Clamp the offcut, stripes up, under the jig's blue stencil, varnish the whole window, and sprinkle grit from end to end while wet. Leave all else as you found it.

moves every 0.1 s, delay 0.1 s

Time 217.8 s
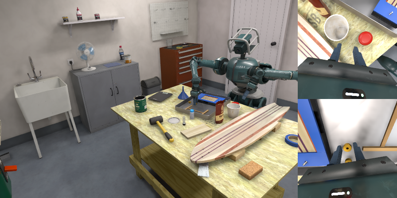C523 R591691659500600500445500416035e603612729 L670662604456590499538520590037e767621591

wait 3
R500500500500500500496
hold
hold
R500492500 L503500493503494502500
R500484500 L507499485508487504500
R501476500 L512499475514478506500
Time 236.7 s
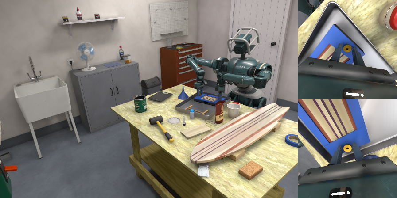C523 R607682688500600500429500430033e598615761 L643684653500600500499500400033e693627598

R500500500500445500500e499503501 L500500500500444500500
R500500500500445500500 L500500500500445500500
R500500500500445500500 L500500500500446500500
R500500501500446500500e499505502 L500500500500446500500
R500500500500445500500 L500500500500445500500
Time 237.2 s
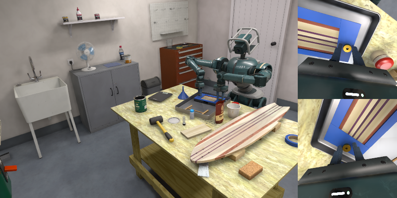C523 R607682687500600500526500403033e597617761 L643684653500600500587500450033e693625598

R500500500500445500500 L500500500500445500500
R500500500500445499500e499504501 L500500500500445500500
R500500500500445499500 L500500500500445501500
R500500500500449500488 L500500500499445501500e500494501
R500501500500468500500 L500500500500445500500
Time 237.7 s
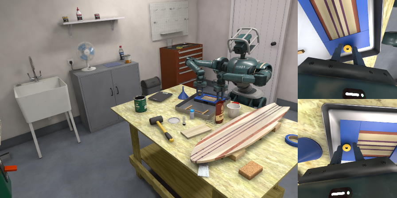C523 R607682688501600500596499473033e597620761 L643684653500600500587500550033e693623598

R500501500500493500500 L500500500500445500500
R502501499500522500500e501496499 L500500500500445500500e500493501
R502501499500544500500 L500500500500446500500
R502501499500554500500 L500500500500446500500
R502501499500556500500e501494499 L500500500500445500500
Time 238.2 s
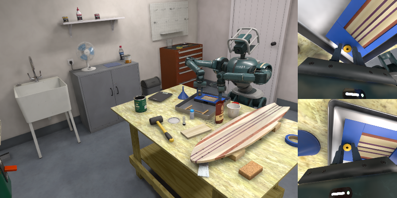C523 R606682688500600500586500449024e597619761 L643684653501600500500500600033e693620599

R502500499500555500500 L500500500500445501500
R502500499500557500500 L500500500500444501500
R502500499500556499500e501495499 L501500500500445500500e501492502
R502500498499556499500 L501500500500445500500
R502500498499557500500 L500499500500445500500
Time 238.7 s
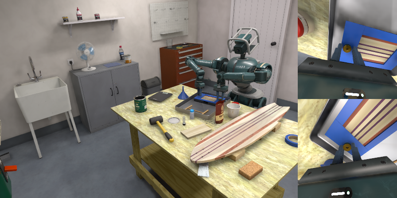C523 R606682688500600501511501401024e597617761 L643684653500600500419500559033e694618599

R502500498500556500500e502492497 L500500500500445500500
R502500498500556500500 L500500499500445500500
R502500498499557500500 L500500499500449500489
R502500498499557500500 L500501500500468500500
R502500498500557500500e502492498 L500501500500492500500
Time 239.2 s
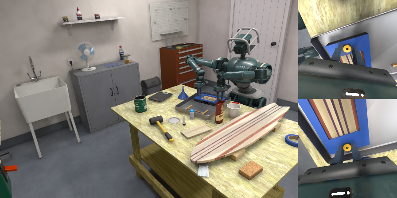C523 R606682688500600501419501441024e598614761 L643684653500600500407500463031e694614600

R501500497500556500500 L500500500500521500500
R501500497499556501500 L500500500500544500496e500503499
R501500498499555501500 L500500500500553500500
R501500498499556500500e503491497 L500500500500555500500
R501500498500556500500 L500500500500555500500
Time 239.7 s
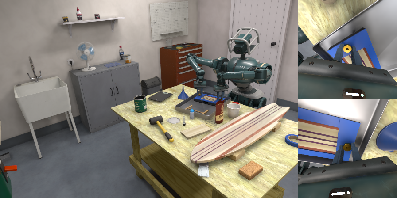C523 R606682688500600501413500550024e600609760 L643684653500600500401500517024e694616600

R500500498500557500500 L500500500500555500500
R500500498500557501500 L500500500500555499500
R500500498500552501500e503491497 L500500500500551499500
R500500498499533500500 L500500500500532500500
L500500500500512500500
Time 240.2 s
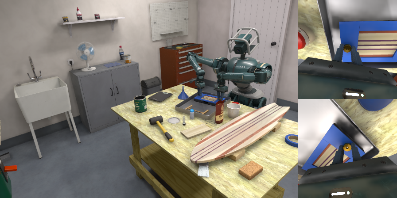C523 R607682688500600501493499600024e601605759 L643684653500600500458500591024e694620599

hold
hold
R500499499500524500500 L499500500500523500500
R500499499500547501500e504490496 L499500500500546500500e500502500
R500499499500554501500 L500500500500554500500
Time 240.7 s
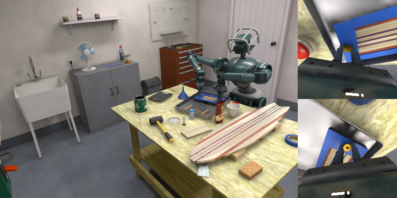C523 R607682688501600501512499599024e601605758 L643684653500600500476500597024e693620599

R500499499500555500500 L500500500500555500500
R500499499500556500500e506487495 L500500500500555500500
R500499500500552501509 L500500500500555499500
R500499500500532500500 L500500500500555499500
R500499500500507500500 L500500500500555500500
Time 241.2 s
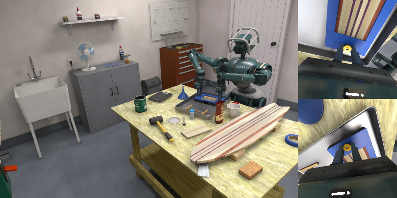C523 R607682687500600500593500537029e604598756 L643684653500600500578500562024e693624598

R500501500500478500500 L500500500500555500500e500501500
R500501500500456500500 L500500500500555499500
R500500500500447500500 L500500500500555499500
R500500500500445500500 L500500500500555499500
R500500500500445499500 L500500500500555499500
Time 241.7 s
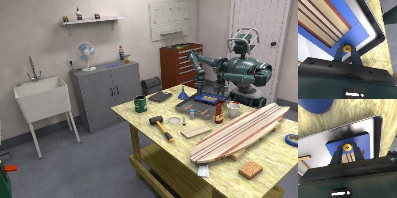C523 R607682687500600500563500577033e603601757 L643684653500600500596500473024e693625598

R500500500500445499500e497508503 L500500500500555499500
R500501500500444500500 L500500500500556500500
R500500500499445500500 L500499500500555500500e500500500
R500500501500446500500 L500499500500554499500
R501500500500446500500 L500499500500554499500
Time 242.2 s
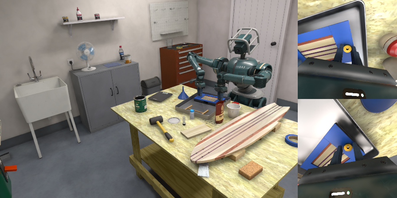C523 R606682687500600500464500593033e600607759 L643684653500600500524500403024e693627598

R501500500500446499500e498506501 L500499500500555500500
R500500500500445499500 L500499500500552500510
R500500499499445500500 L500499500500531500509
R500500500499445500500 L500500500500506500500
R500500500500445500500e498506502 L500501500500479500500
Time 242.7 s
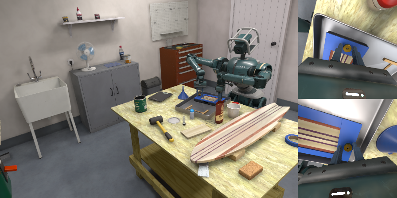C523 R607682687500600500401500516033e599611760 L643684653500600500440500420033e693629598

R500501500500445500500 L500500500500456500500
R500500500500444500500 L500500500500446500500e500493501
R500500500500445499500e499504501 L500500500500445500500
R500500500500445499500 L500500500500445500500
R500500500500446500500 L500500500500445500500
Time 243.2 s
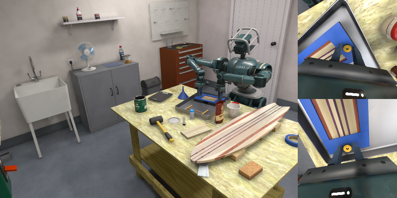C523 R607682688500600500437500422033e598614760 L643684653500600500511500401033e693627598

R500500500500445500500 L500500500500445501500
R500500500499444500500e500502501 L500500500500445501500
R500500500500445500500 L500500500500445500500
R500500500500446500500 L500500500500445500500
R500500500500446499500 L500500500500445500500
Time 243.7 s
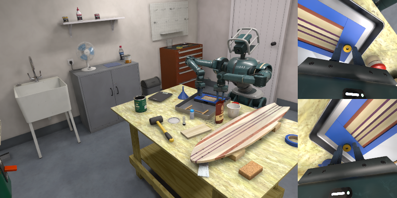C523 R607682688500600500536500407033e597617761 L643684653500600500591500459033e693625598

R500500500500444499500 L500500500500444500500
R500500500500444500500e499503500 L500500500500445501500e501493501
R500500500500449500489 L500500500500445501500
R500500500500469500500 L500499500500446500500
R500501499500493500500 L500500500500446500500
